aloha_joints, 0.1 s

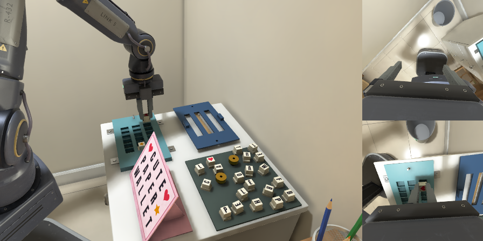R joints -35 46 -59 104 27 46 105, 451 -261 775, -1 0 -100, 70 -71 -1, 17. L joints -28 7 -9 107 -19 73 26, 368 168 958, 0 0 -100, 0 -100 0, 110. Torso joints 399. Base. Camera -94 -667 1226, 72 37 -58, 46 -89 -1
[-0.497, 0.126, -0.163, 1.871, -0.324, 1.280, 0.449, 1.00, -0.618, 0.809, -1.028, 1.822, 0.465, 0.801, 1.829, 0.15, 0.399, 0.000, 0.000, 0.000]

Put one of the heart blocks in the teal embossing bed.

[-0.497, 0.126, -0.163, 1.871, -0.324, 1.280, 0.449, 1.00, -0.601, 0.825, -1.011, 1.830, 0.478, 0.770, 1.821, 0.12, 0.399, 0.000, 0.000, 0.000]
